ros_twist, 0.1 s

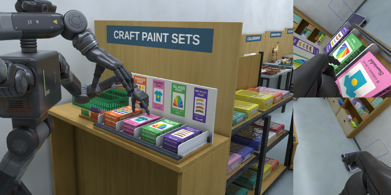R 382 -327 405, 0 0 -100, 100 0 0, 96, tips 15 -12 123, 21 106 124, 4 106 125, -13 107 122, -28 104 102. L 445 319 128, 17 6 -98, -74 67 -9, 72, tips 16 12 123, 16 -105 123, 6 -44 75, -10 -40 66, -21 -39 60. Base. Camera 515 -1161 613, -3 96 -26, 100 3 2

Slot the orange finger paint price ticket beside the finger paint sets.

right_twist: {linear: {x: 0.000, y: 0.000, z: 0.000}, angular: {x: 0.00, y: 0.00, z: 0.00}}
right_gripper: {position: 0.096}
right_thumb: {thumb_x: 0.000, thumb_y: 0.000, thumb_z: 0.000}
right_index: {index_x: 0.000, index_y: 0.000, index_z: 0.000}
right_middle: {middle_x: 0.000, middle_y: 0.000, middle_z: 0.000}
right_ring: {ring_x: 0.000, ring_y: 0.000, ring_z: 0.000}
right_little: {little_x: 0.000, little_y: 0.000, little_z: 0.000}
left_twist: {linear: {x: -0.001, y: 0.009, z: 0.040}, angular: {x: 0.00, y: 0.00, z: -0.09}}
left_gripper: {position: 0.059}
left_thumb: {thumb_x: 0.000, thumb_y: -0.110, thumb_z: 0.010}
left_index: {index_x: 0.000, index_y: 0.120, index_z: 0.010}
left_middle: {middle_x: 0.000, middle_y: 0.000, middle_z: 0.000}
left_ring: {ring_x: 0.000, ring_y: 0.000, ring_z: 0.000}
left_little: {little_x: 0.000, little_y: 0.000, little_z: 0.000}
cmd_vel: {linear: {x: 0.000, y: 0.000}, angular: {z: 0.00}}
